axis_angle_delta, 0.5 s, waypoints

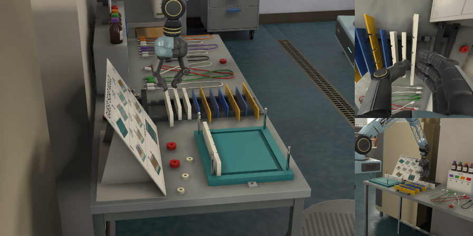R 771 70 1003, 7 2 -100, 97 21 8, 15, tips 0 -20 176, 30 18 178, 0 18 178, -30 18 178. Base. Camera 571 1829 1736, 9 -89 -44, -100 -9 -2

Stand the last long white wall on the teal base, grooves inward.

position: 0.6 -1.0 -2.5; rotation: 0.13 -0.98 -0.17 1.3; gripper: 1.4; thumb: 0.0 0.0 0.0; index: 0.0 -0.1 0.0; middle: 0.0 -0.1 0.0; ring: 0.0 0.0 0.0
base: 0.1 0.0 0.0
